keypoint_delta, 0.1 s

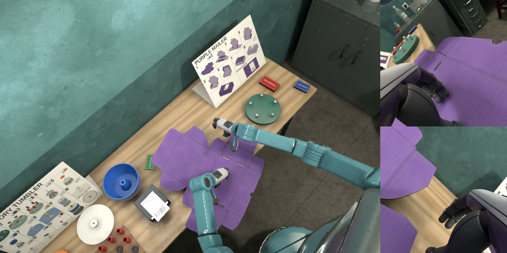R 15 1214 586, -17 97 17, -68 -24 69, 46, tips 15 18 124, 21 79 125, 4 78 125. L 3 1249 340, 0 100 0, -69 0 -72, 46, tips 16 -17 125, 21 -78 126, 4 -77 125. Base. Camera 2067, -10 89 45, 99 11 0

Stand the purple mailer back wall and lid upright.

R499502501504501496497499503t500496500i500501500m500501501 L497513497498500496504500503t497505501i500501500m500499500 B500500500
